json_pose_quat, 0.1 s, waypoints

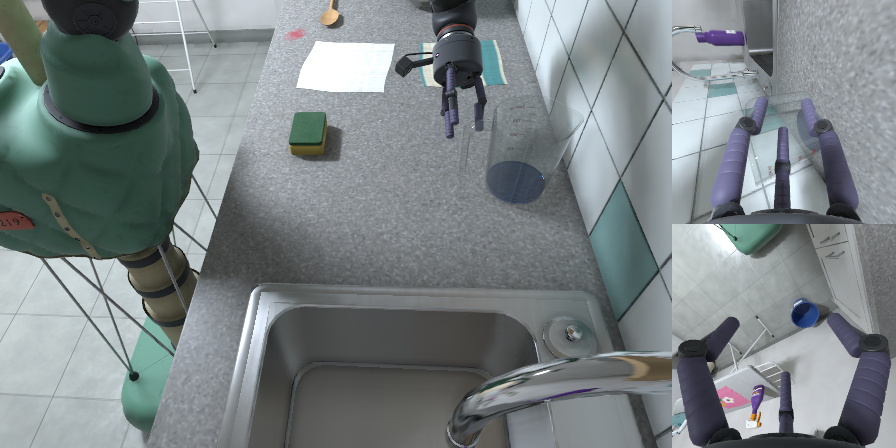R 493 40 280, 0 0 -100, 0 100 0, 102. L -10 697 99, 91 3 -42, -35 -51 -79, 45. Camera 634 577 618, -63 -11 -77, -8 99 -8
{"right": {"position": [0.493, 0.040, 0.280], "rotation": [0.001, 0.000, -1.000, 0.001], "gripper": 0.102}, "left": {"position": [-0.010, 0.697, 0.099], "rotation": [0.277, -0.737, 0.410, -0.460], "gripper": 0.045}}

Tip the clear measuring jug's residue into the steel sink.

{"right": {"rotation": [0.001, 0.000, -1.000, 0.000]}, "left": {"position": [0.030, 0.700, 0.079]}}
